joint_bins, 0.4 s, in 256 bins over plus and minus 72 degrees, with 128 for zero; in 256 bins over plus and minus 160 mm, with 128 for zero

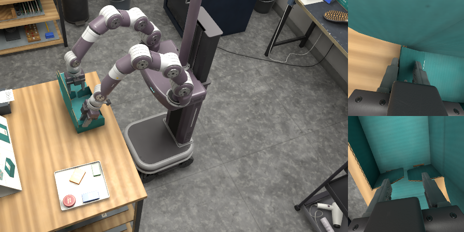R joints -9 34 18 84 0 42 -80, 508 -117 881, 3 0 -100, 100 -1 3, 62. L joints -12 28 22 97 -15 9 26, 536 97 878, 41 -5 -91, -3 -100 4, 31. Torso joints 653. Base. Camera 769 1115 2400, -36 -47 -81, -88 45 13

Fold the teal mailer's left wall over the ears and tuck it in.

128 128 128 128 128 128 128 170 125 93 195 89 72 128 184 79 128 128 128 128
